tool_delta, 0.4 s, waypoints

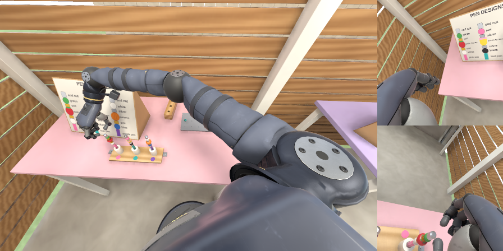R -364 438 305, 0 100 -1, -47 0 -88, 10, tips 17 29 107, 17 65 108, 7 43 74, -10 40 66, -22 39 60. L -514 181 53, 0 100 0, 56 0 -83, 96, tips 15 12 123, 21 -106 124, 4 -106 125, -13 -107 122, -28 -104 102. Base. Head -34 52. Camera 623, 0 79 62, 100 0 0

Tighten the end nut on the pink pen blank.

R499500515500500500499t500500500i500501500m500500499r500500500l500500500 L500500500 B500500500
